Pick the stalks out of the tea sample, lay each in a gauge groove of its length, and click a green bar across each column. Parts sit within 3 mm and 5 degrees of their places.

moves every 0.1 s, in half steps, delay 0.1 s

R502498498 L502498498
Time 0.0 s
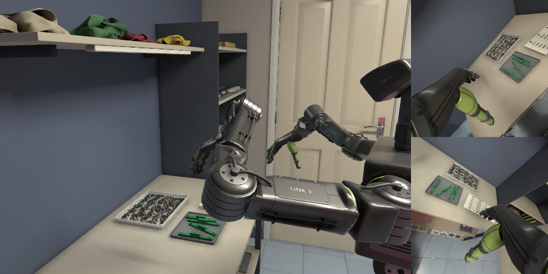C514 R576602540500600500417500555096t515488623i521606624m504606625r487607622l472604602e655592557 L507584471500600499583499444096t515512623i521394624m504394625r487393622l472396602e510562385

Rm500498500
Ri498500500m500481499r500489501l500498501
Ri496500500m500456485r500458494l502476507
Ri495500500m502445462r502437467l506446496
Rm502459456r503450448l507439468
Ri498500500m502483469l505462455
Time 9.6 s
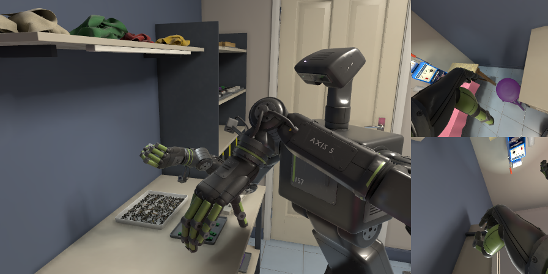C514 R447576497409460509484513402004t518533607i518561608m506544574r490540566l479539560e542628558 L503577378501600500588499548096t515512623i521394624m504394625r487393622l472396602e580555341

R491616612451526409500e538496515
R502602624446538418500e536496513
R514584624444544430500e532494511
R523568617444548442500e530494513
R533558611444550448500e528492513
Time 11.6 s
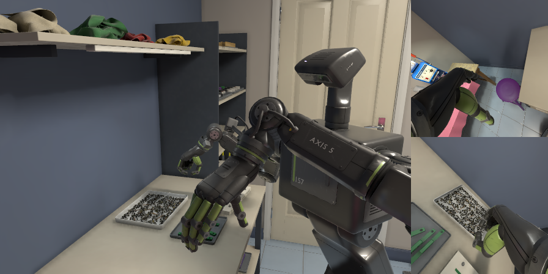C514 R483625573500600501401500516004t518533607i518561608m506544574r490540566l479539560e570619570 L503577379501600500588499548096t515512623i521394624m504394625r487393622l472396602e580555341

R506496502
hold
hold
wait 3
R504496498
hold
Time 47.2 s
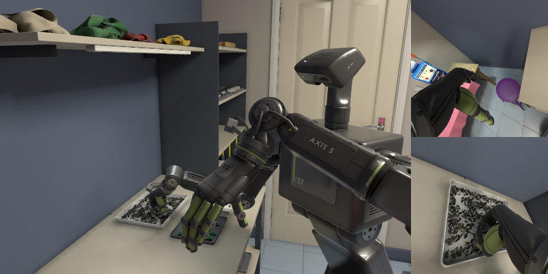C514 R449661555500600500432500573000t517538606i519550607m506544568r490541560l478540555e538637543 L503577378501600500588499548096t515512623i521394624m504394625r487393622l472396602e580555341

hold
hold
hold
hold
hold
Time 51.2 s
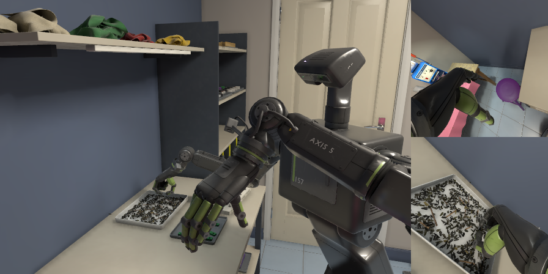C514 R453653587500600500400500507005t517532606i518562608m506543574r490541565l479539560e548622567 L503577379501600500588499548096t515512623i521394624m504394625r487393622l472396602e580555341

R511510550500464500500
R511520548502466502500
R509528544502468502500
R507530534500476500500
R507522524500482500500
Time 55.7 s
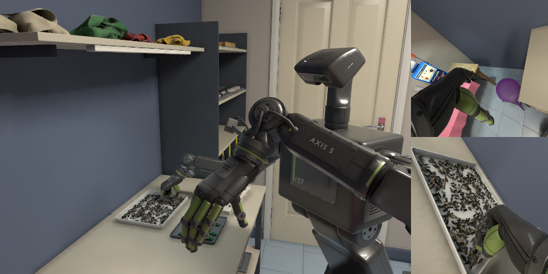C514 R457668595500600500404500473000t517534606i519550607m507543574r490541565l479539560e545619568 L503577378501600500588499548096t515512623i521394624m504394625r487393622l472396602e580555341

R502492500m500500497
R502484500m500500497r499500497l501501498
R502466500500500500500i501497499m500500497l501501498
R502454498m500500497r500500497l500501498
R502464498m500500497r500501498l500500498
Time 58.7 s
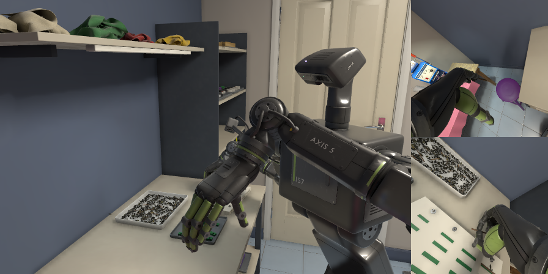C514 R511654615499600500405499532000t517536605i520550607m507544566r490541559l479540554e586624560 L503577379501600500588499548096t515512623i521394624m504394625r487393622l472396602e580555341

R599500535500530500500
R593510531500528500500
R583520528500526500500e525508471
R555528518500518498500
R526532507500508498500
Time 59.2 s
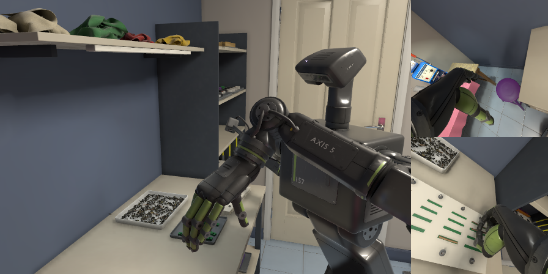C514 R537658624499600500417500556000t517536605i520550607m507544566r490541559l479540554e598625551 L504577379501600500588499548096t515512623i521394624m504394625r487393622l472396602e580555341

R508520502
hold
R500498498
R500498498
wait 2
R498498498
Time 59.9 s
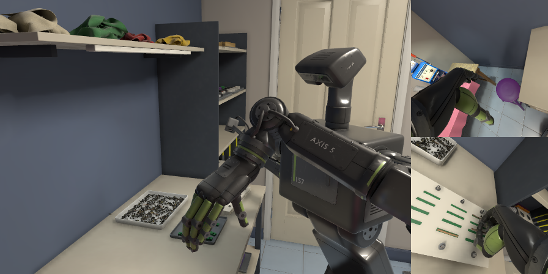C514 R538661625500600500418500557000t517536605i520550607m507544566r490541559l479540554e598626551 L503577379501600500588499548096t515512623i521394624m504394625r487393622l472396602e580555341

hold
R498498498
hold
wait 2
R492488488
R477482475
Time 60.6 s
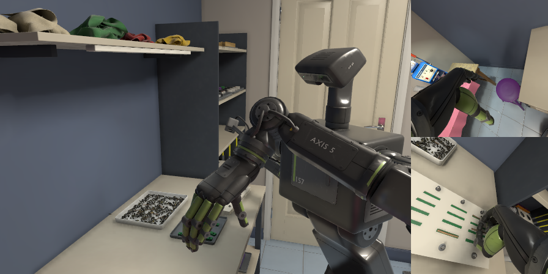C514 R537661625500600500418500557000t517536605i520550607m507544566r490541559l479540554e598626551 L503577379501600500588499548096t515512623i521394624m504394625r487393622l472396602e580555341

R459486455
R444494440500498500500
R436496432
R436496432500498502500
R440496436
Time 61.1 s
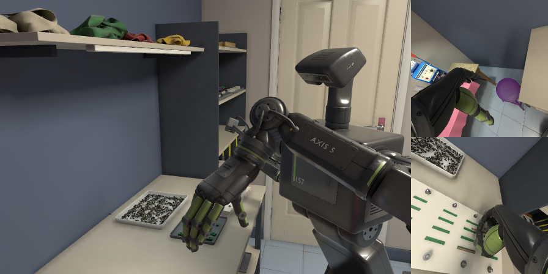C514 R526659612500600500417500556000t517536605i520550607m507544566r490541559l479540554e596629547 L503577379501600500588499548096t515512623i521394624m504394625r487393622l472396602e580555341

R446498444500498500500e473522483
R463506459
R481514479
R494510492
hold
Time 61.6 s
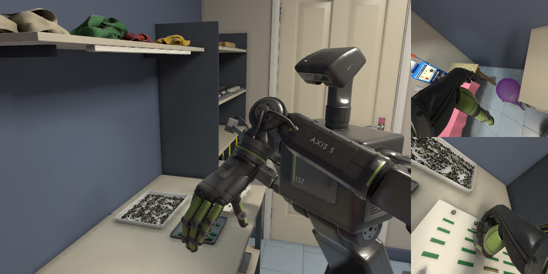C514 R514660600500600500417500556000t517536605i520550607m507544566r490541559l479540554e591634543 L503577378501600500588499548096t515512623i521394624m504394625r487393622l472396602e580555341

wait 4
R502498500
hold
hold
hold
R520490509
R541484523500498500500
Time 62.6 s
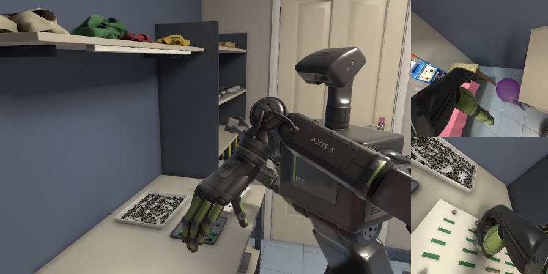C514 R514661600500600500417500555000t517536605i520550607m507544566r490541559l479540554e591634543 L503577379501600500588499548096t515512623i521394624m504394625r487393622l472396602e580555341

R565488538
R577496546500498500500
R563508536500498500500
R537514521
R514510508
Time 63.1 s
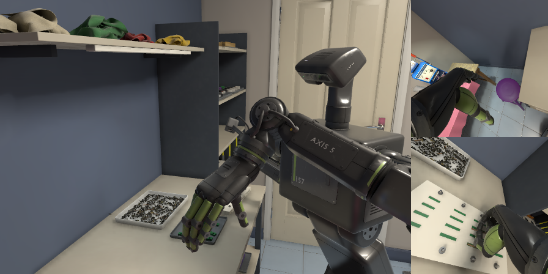C514 R529659609500600500416500554000t517536605i520550607m507544566r490541559l479540554e599629544 L504577379501600500588499548096t515512623i521394624m504394625r487393622l472396602e580555341

R504502502
hold
hold
R508490512500502500500
R517482532500504500500
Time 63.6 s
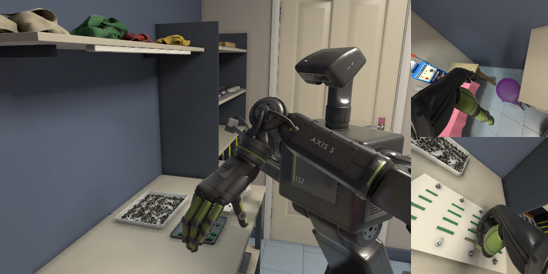C514 R531661610500600500416500554000t517536605i520550607m507544566r490541559l479540554e600629543 L503577379501600500588499548096t515512623i521394624m504394625r487393622l472396602e580555341

R528486553500508500500
R532496565500510500500e491488530
R526506551e489494520
R515512528500504498500
R506508510
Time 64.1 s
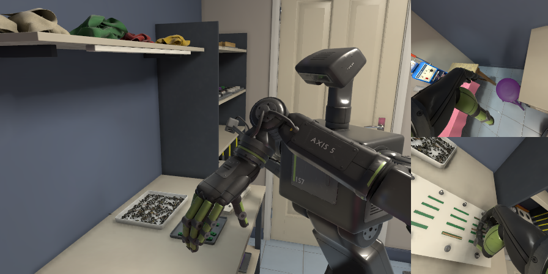C514 R538660624500600499419500559000t517536605i520550607m507544566r490541559l479540554e599626550 L504577379501600500588499548096t515512623i521394624m504394625r487393622l472396602e580555341

hold
R500498498
hold
R500500498
R502506498502500502500
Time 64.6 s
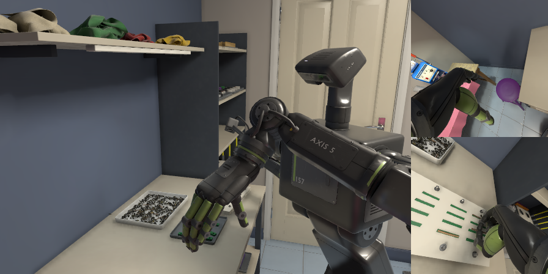C514 R538661624500600500420501559000t517536605i520550607m507544566r490541559l479540554e598626550 L503577379501600500588499548096t515512623i521394624m504394625r487393622l472396602e580555341

R502510498
R500512498
R500508498
R500504498
R500500496t501503500m500501499r500501499l500501499
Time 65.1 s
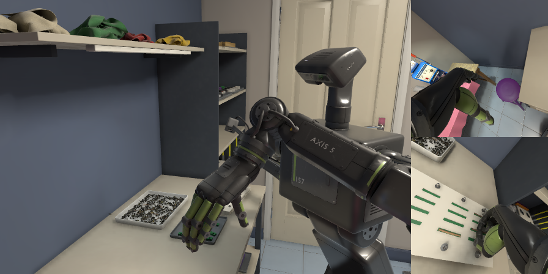C514 R538663624499600500420499560000t517536605i520550607m507544566r490541559l479540554e598627549 L503577379501600500588499548096t515512623i521394624m504394625r487393622l472396602e580555341

Rt500501500i500499500m500500499r500500499l500500499
Rt500499500i500501500m500499500r500499500l500499500
Rt500496500i500503501m500499501r500500501l500499501
Rt500494500i500506500r500500501
Rt500493502i499512501m500500504r500500502l500500503
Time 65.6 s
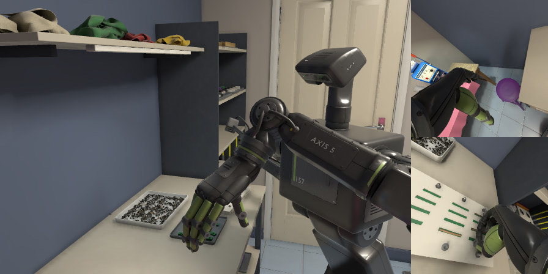C514 R538664624500600500420499560000t517532606i520552607m507543566r490541559l478540554e598627549 L504577379501600500588499548096t515512623i521394624m504394625r487393622l472396602e580555341

Rt500499501i498513501m500500506r500498503l501500504
Rt500502500i497511501m500500506r500498504
Rt501503500i498504500m499501505r500500505l501500504
R500494500t501501499i500497499m499501502l500500502
R504486506t501502499i501494499m500500498r500501499l500500499
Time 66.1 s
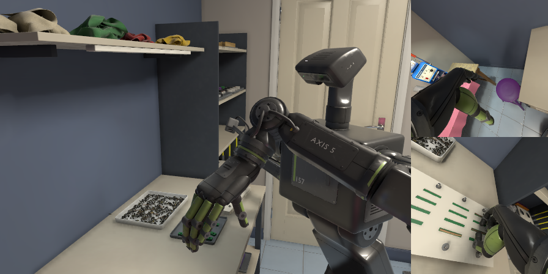C514 R538663624500600500420500559006t517532606i518564607m506543574r490540565l479539559e598627549 L504577379501600500588499548096t515512623i521394624m504394625r487393622l472396602e580555341

R521472529t500501499m500500497r500500497
R537464551m500500497r500500497l501500497
R529474537t499499501i499501501m500500503r500500503l500500502
R512490512t500502500i500499500m500500501r500500502l500500501
Rt500500501i500502501m500500502r500500502l500500502
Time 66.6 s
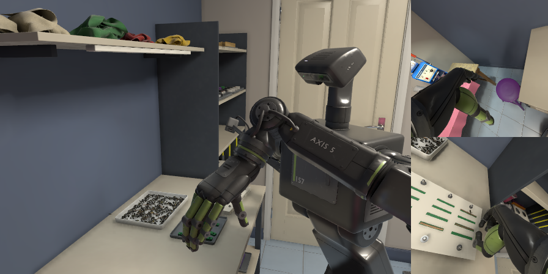C514 R543658632499600500420500559003t518533606i518560607m506543573r490540565l479539559e599622554 L504577379501600500588499548096t515512623i521394624m504394625r487393622l472396602e580555341

Ri500501501m500500502r500500501
hold
hold
hold
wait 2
R474484493500498500500
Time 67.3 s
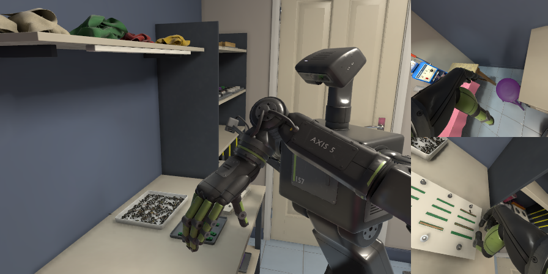C514 R543658632500600500420499559003t518534606i518561608m506543575r490540566l479539559e599622554 L503577379501600500588499548096t515512623i521394624m504394625r487393622l472396602e580555341

R448472488500494500500
R417474482500492500500
R399484479500488500500
R389490477500486500500
R389494477500488500500
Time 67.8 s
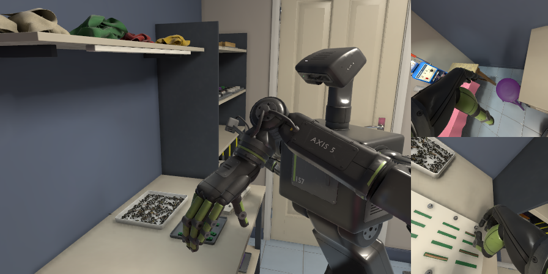C514 R524653628500600500415500553003t518534606i518561608m506543575r490540566l479539559e593622559 L503577379501600500588499548096t515512623i521394624m504394625r487393622l472396602e580555341

R389496477500488500500
R393496477500488500500e431504524
R393496475500486500500
R391496475502486500500
R391496477502488502500
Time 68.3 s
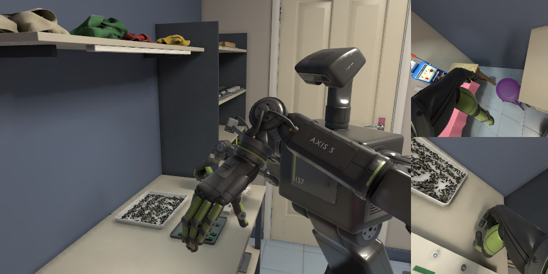C514 R494653622501600500409501542003t518534606i518561608m506543575r490540566l479539559e575622566 L503577379501600500588499548096t515512623i521394624m504394625r487393622l472396602e580555341

R391496477500488502500
R391496477500486500500
R393496477500486502500
R391498475500488502500
R393502475502488502500
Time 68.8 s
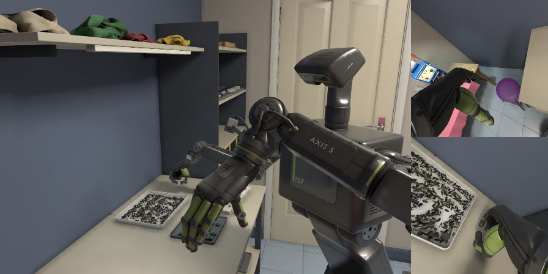C514 R464654616500600499405501531003t518533606i518561608m506543575r490540566l479539559e553617571 L503577379501600500588499548096t515512623i521394624m504394625r487393622l472396602e580555341

R401514479502488502500
R415528480500490502500
R440532486500492502500
R462528491
R484516494500498502500
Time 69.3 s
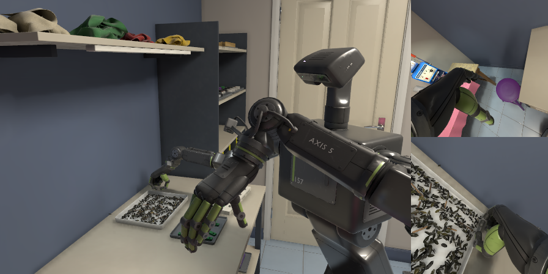C514 R442660612501600500403501522003t518533606i518561608m506543575r490540566l479539559e531610570 L503577378501600500588499548096t515512623i521394624m504394625r487393622l472396602e580555341

R498504496
hold
hold
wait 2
R504496500
hold
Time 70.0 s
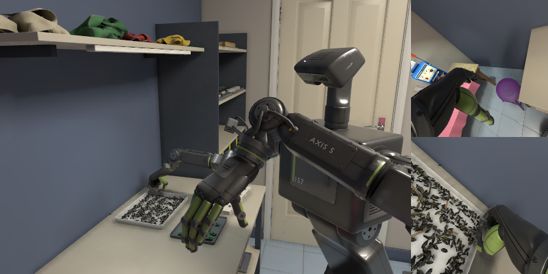C514 R440662611500600500402500522003t518533606i518561608m506543575r490540566l479539559e528610568 L503577378501600500588499548096t515512623i521394624m504394625r487393622l472396602e580555341

hold
R504496498
hold
hold
R502504486
R499514474
